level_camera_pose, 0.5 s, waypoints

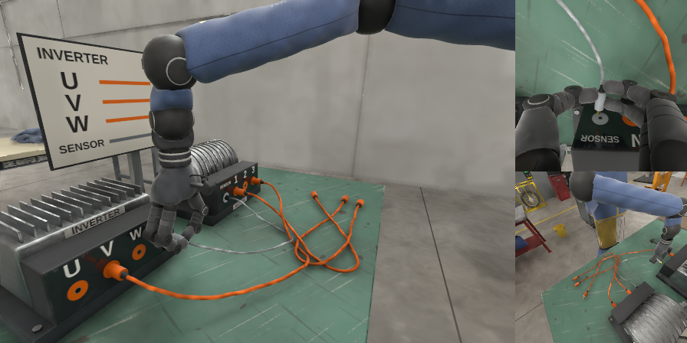R -161 314 482, -2 100 1, -46 0 -89, 6, tips 0 -16 158, 15 12 159, -15 14 160. Base. Camera 389, 0 30 95, 100 -1 0
R460578370498600501454500411006t500500500i500500500m500500500 B500500500

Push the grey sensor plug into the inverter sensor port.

R459581371499600502454501411000t500517489i500486493m500484492
